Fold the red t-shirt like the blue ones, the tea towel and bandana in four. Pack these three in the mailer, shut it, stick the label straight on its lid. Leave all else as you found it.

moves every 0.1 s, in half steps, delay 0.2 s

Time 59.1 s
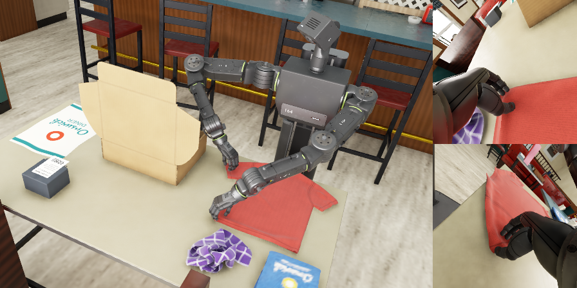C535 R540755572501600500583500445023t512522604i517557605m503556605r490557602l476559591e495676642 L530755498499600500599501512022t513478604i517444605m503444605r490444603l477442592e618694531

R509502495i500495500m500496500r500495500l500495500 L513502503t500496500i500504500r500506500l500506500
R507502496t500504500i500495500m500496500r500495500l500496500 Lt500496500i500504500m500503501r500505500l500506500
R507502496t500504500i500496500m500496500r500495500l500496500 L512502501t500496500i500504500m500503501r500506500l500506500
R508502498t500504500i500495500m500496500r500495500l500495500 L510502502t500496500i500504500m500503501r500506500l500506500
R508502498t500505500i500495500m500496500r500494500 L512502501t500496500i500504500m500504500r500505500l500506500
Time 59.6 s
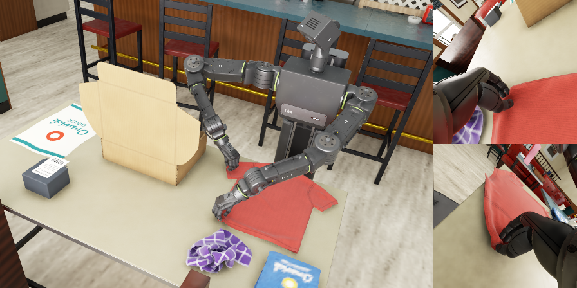C535 R541755571501600500583500445012t512526604i517550605m503550605r490550602l477551592e494676641 L532755498500600500599500512010t512471604i517449605m503449604r490453602l477450592e621694529

R508502498t500505500i500495500m500496500r500494500l500495500 L512502501t500496500i500504500m500504500r500506499l500506500
R507502496t500505500i500495500m500496500r500494500l500495500 L510502502t500495500i500505500m500504500l501505500
Rt500506500i500495499m500495500r500495500l500495500 Lt500494500i500506500m500504501
Rt500506500i500495499m500495500l500495500 Lt501493499i500506499m500505500r500501500
Rt501504499m500495500 L505504502t501497499i500508498m500506500
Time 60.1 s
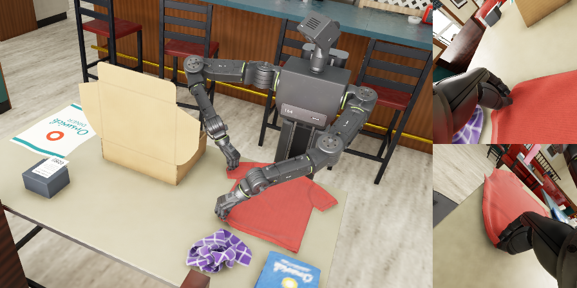C535 R542755570500600500583500445000t512531605i517543606m503544605r490541603l476544592e494677640 L533755498500600500599500512002t512468605i517454606m503454605r490461602l477459592e624694527

Rt501512496i499494498m500497499 Lt501486495m500503498
Rt504530486i498484493m501492496 Lt504469486i498516493m501507495
Rt507543473i497477487m501489492 Lt507455473i497523488m501511493
Rt508546468i497475485m502487492 Lt507452468i496526485m501513492
Rm501487492 Li494526486
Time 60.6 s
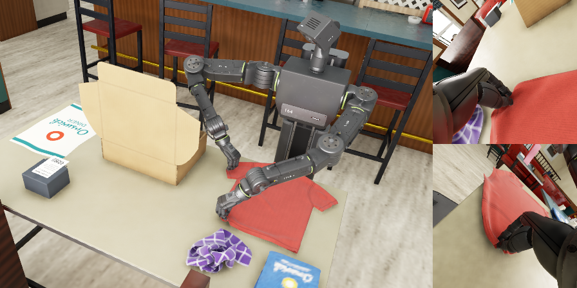C535 R543755570500600500583500445000t512531606i517542605m503541606r490538603l476540592e494677639 L534755498500600500599500512000t512469606i519456606m503456605r490462602l477460592e624694527

Rt508544469 Lt507453469i496527485
Rt507535474i497479487 L504504500
hold
hold
R504496500501500502500 L504500498
R506488499 L505496497501500502500
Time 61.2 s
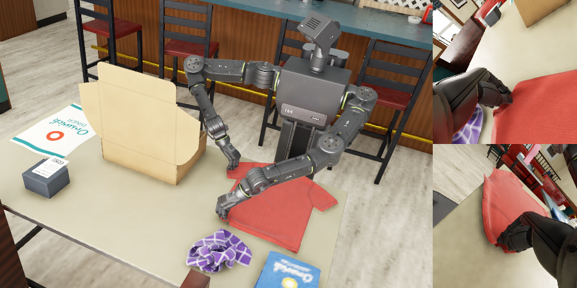C535 R543755570500600500583500445000t512542602i518538604m503542606r490538603l476540592e494677639 L534755498500600500599500512000t512466606i518454607m503455606r490462602l477460592e624694527

R512472496503500505500t507535474 L508490498502500504500
R520456494502502508500 L510482497504500507500
R530440489503504510500 L514474497504500512500
R540432486504504512500m502485491 L518470495505500513500
R549432482505506513500 L521470494506500517500
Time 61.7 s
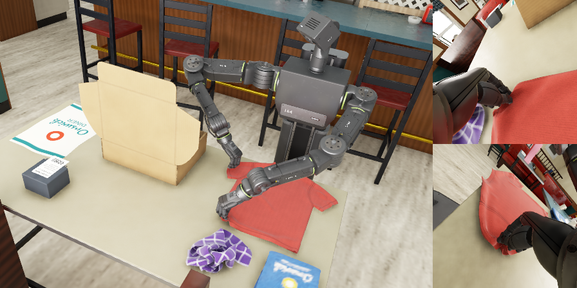C535 R545750569497600501583503444000t512543602i518539604m503543606r490538603l476540592e494675639 L534753498497600502599503512000t512466606i518454607m503455606r490462602l477460592e627694525

R556438478505506515500 L524472490509502518500
R562446477505508515500 L526476489510502520500
R567452473505508515500e500468403 L529478490508504521500
R573460472505508513500 L530482489508504521500
R575466471505506513500 L530484489508504521500
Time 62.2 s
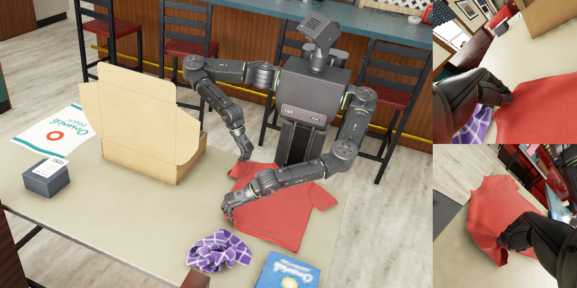C535 R555737564487599505579513441000t512543603i518539604m503543606r490538603l476540592e493671628 L538748496485599507598514511000t513466606i518454607m503455606r490462602l477460592e636695520

R573474472505506513500 L530488489507502519500
R566480475504506512500 L527490491505502515500
R553488480502504508500 L521494494504502512500
R537492485 L516496496502502508500
R521496494501502502500
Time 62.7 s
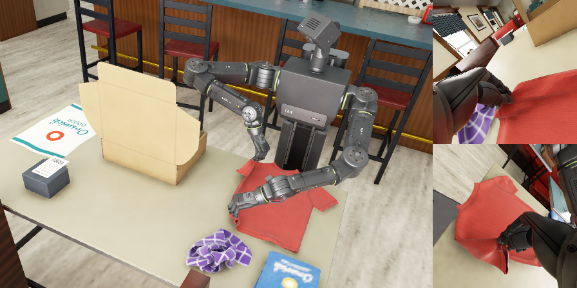C535 R567733559479597509576522438000t512543603i518539604m503543606r490538603l476540592e496667609 L542745494474596511596525510000t513466606i518454607m503455606r490462602l477460592e644698518

hold
L503498501501500502500
hold
hold
hold
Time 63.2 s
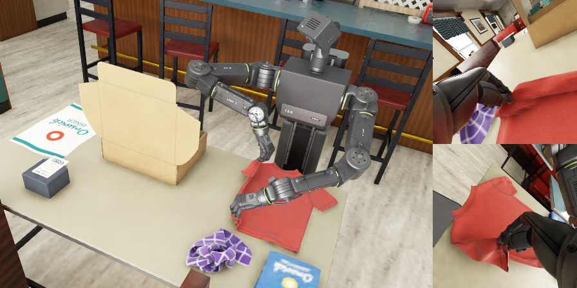C535 R570732558478597510575523438000t512543603i518539604m503543606r490538603l476540592e498666602 L544745493472595512596527510000t513466606i518454607m503455606r490462602l477460592e646700518

L502498504
hold
R503500501
R506500499501500502500 L504498500
R512502496 L506498499501500502500
R525504492501500506500 L510498497503500505500
R537506485502500508500 L515500495503502510500
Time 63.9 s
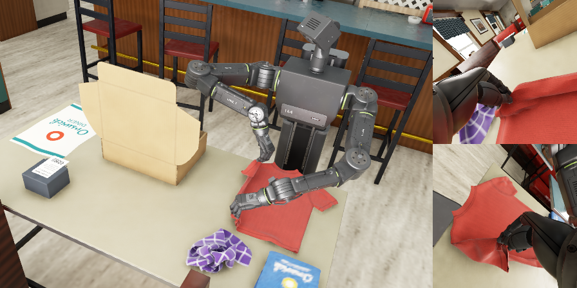C535 R570732558478597510575523438000t512543602i518539604m503543606r490538603l476540592e499666602 L544745493471595512596527510000t513466606i518454607m503455606r490462602l477460592e646700518

R549510482504502512500 L520500494504502512500
R556514478505502515500e555494405 L523502493505502513500
R561520478505502515500e565498402 L523502493505502515500
R562524477506502517500e574502402 L522506491506504517500
R560528476505504518500e571506410 L521506492506504517500
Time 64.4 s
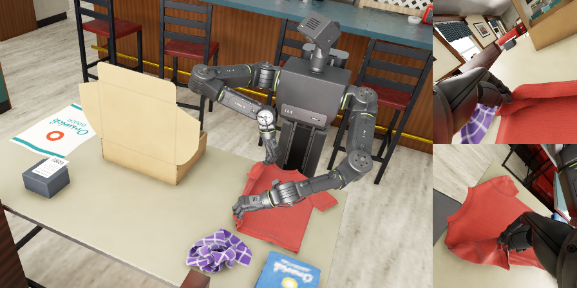C535 R577734555472595512573529438000t512543602i518539604m503543606r490538603l476540592e504665590 L546745492466593514594532510000t513466606i518454607m503455606r490462602l477460592e649703518

R558530477505504518500e576510416 L521508492507504519500
R556534478505502518500e580516423 L519508493506502520500
R555538481506502517500e579514431 L519512493506502521500
R551542481507500519500e588510435 L517514494506502521500i497529484
R547546483507500519500e591500440 L515516495507504523500
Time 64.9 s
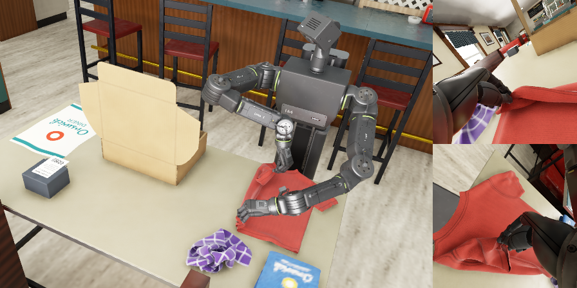C535 R589740550460590517567542438000t512543602i518539604m503543606r490538603l476540592e523667568 L550747490455587520589544509000t513466605i518454607m503455606r490462602l477460592e653710521

R539548485506500517500e585500450 L513518498506504521500
R534544487505500515500e572512461 L510518497506502520500m501515492
R524534490504500512500e552516474 L507516501503502514500
R516524496 L505510502503502510500
R509514500 L503506501
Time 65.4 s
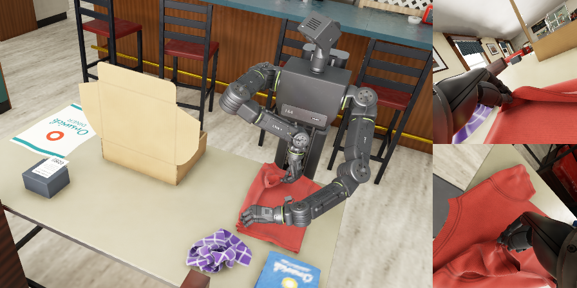C535 R597749546449583522561553440000t512543602i518539604m503543606r490538603l476540592e538668559 L552750489443579525582556510000t513466605i518454607m504454606r490462602l477460592e651716525

hold
hold
hold
hold
hold
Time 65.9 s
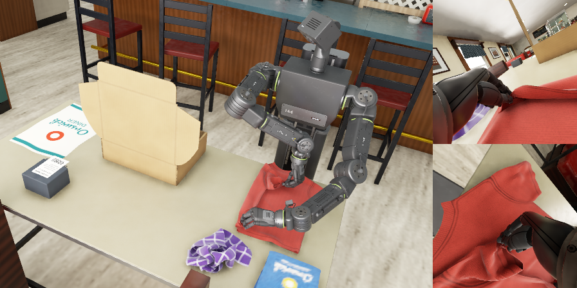C535 R599751546448582523560554441000t512543602i518539604m503543606r490538603l476540592e540669558 L552752489441576526580559510000t513466605i518454607m505454606r490462602l477460592e650716526

hold
R498500501 L499498503
R497500504
hold
Ri496478486 L499498503
hold
hold
Rt507535474
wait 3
R504500500
R508500498 L500500504
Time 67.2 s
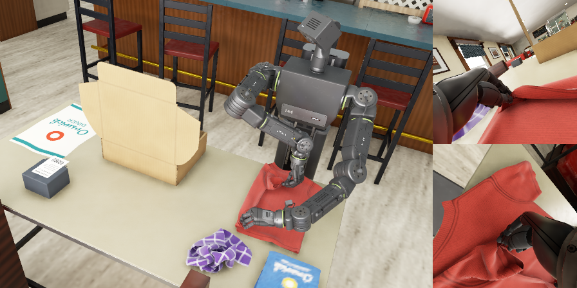C535 R598751546448582523560554441000t512543603i518539604m503543606r490538603l476540592e540669558 L552751489441577526580559510000t513466605i518454607m505454606r490462602l477460592e649716526

R514502497 L500502504
R519502497 L500504504
R519502497 L499504503
R517502498 L499504503
hold
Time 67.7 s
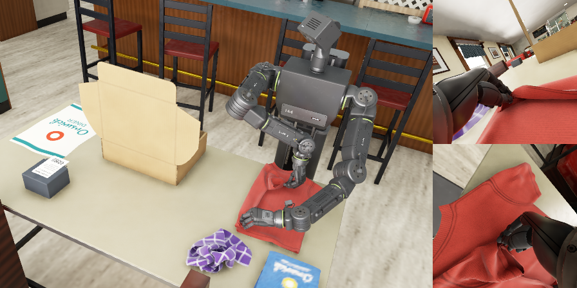C535 R601752545448582523560554441000t512543603i518539604m503543606r490538603l476540592e542670557 L552752489441577526580559510000t513466605i518454607m505454606r490462602l477460592e649716526

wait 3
Ri496479487 Li497529485
Rt505524484i497487492m501491494r499504500l499504501 Lt504466480i498520490m499509494r499496501l499496500
Rt502499498i499504500m501504498r500509500l499513501 Lt501491495i499503497m499498498r499488501l498488501
Rt501481502i500515501m501511498r499516500l500518501 Lt500510499i500491499m499490499r500484501l499481501
Rt501476504m501515501r500512500l501516500 Lt500514499i500489499m500490500r500484499l500487500
